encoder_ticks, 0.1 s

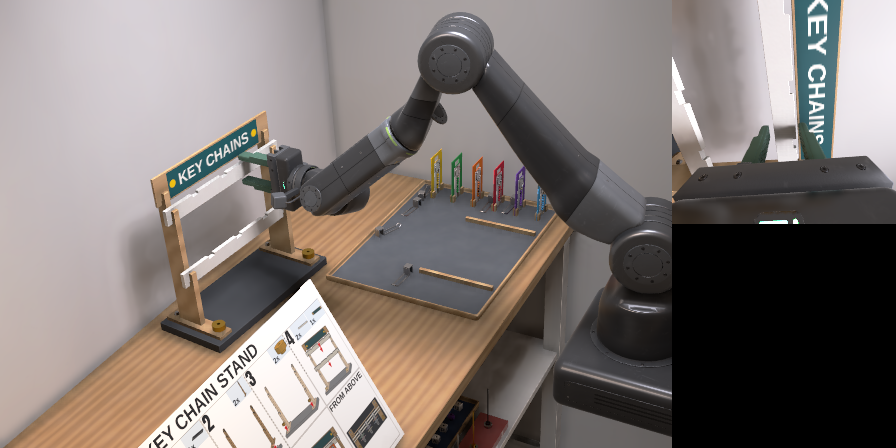R joints -13 51 79 26 -42 -110, 810 40 258, 100 -8 -2, 2 0 100, 41. Torso joints 489. Base. Camera -242 1352 1107, 47 -72 -51, -86 -51 -8
1904,2630,2951,2348,1567,797,41,489,0,0,2048

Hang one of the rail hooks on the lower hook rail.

1909,2591,3013,2310,1600,840,26,489,0,0,2048
